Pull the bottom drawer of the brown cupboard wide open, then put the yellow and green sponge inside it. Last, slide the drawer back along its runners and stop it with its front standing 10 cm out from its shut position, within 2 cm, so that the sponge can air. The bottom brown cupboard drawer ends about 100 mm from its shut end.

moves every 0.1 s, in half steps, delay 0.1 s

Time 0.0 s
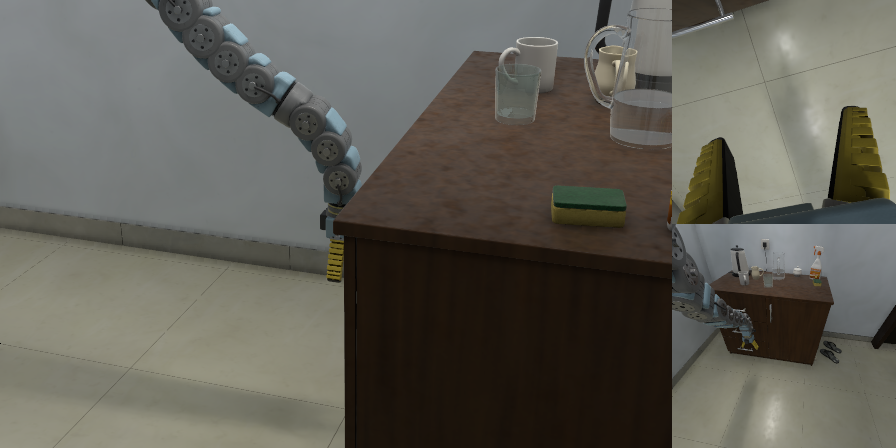C524 R505731701500600500468500405092e463629710

hold
R492498509499492499500
R481496520494480497500
R466498531491472497497
R469496534491466495500
R470494532491466495496
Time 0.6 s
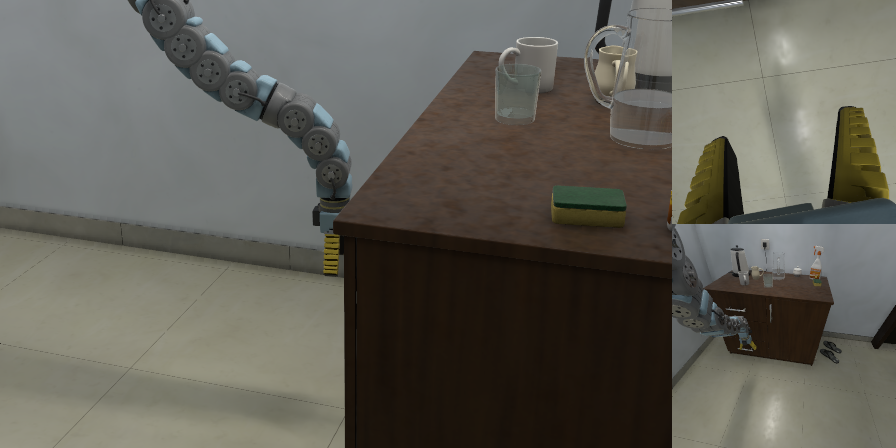C524 R500730707503600495487496401089e449635715

R467494532491466495500
R470492535491466495495
R466494534490464496500
R471492534490464496496e445510509
R469494534491466495500e445510506
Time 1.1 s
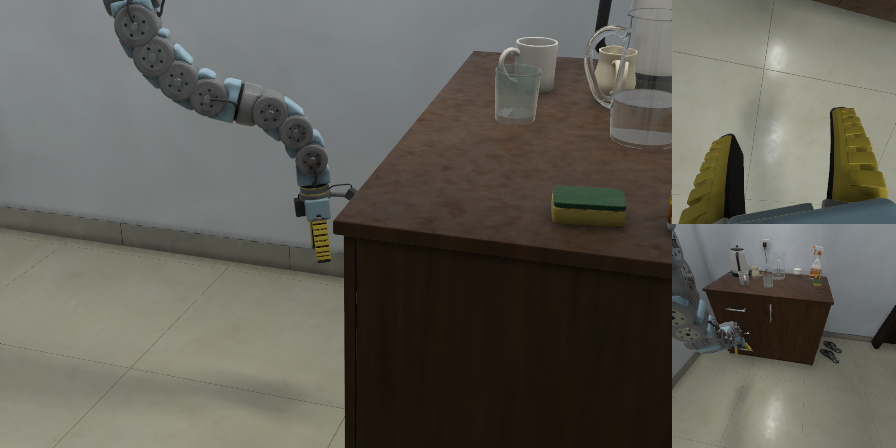C524 R491728716509599489519487403077e433639721

R471492534490466493495
R467496535491466495500
R470492535491466495496
R470492532490466496500
R469494534490464496495
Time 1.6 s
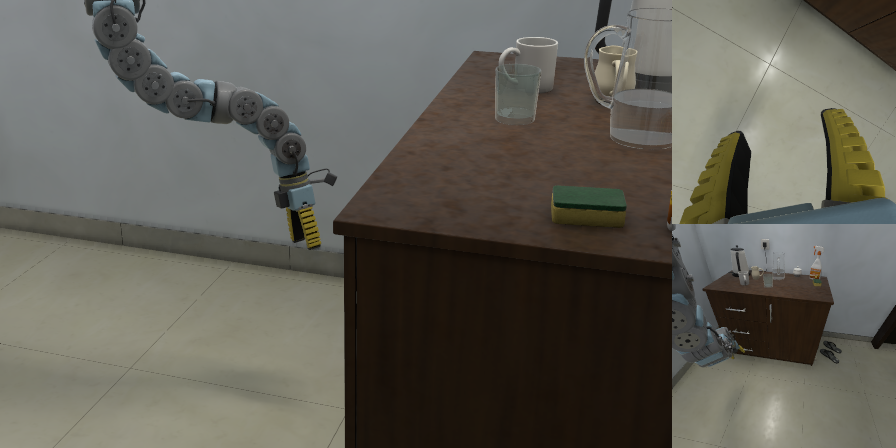C524 R483725724518597484545478413069e421641722

R472492536491464495500
R470494535491466495495
R469494534491466495500
R472492536491466495497
R470492535491466495500
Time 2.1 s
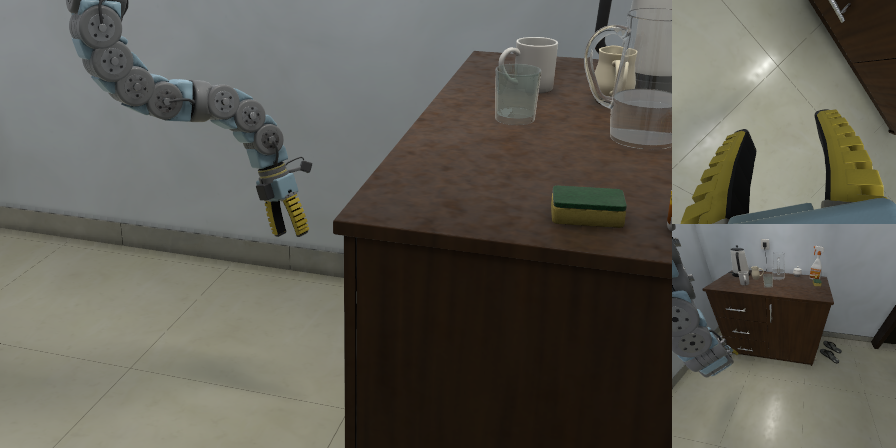C524 R475723734527595483569469434059e409641723

R467494532491464495500
R467494532490464496500
R471492534491466497500
R473492532493468496500
R475496523493476496500
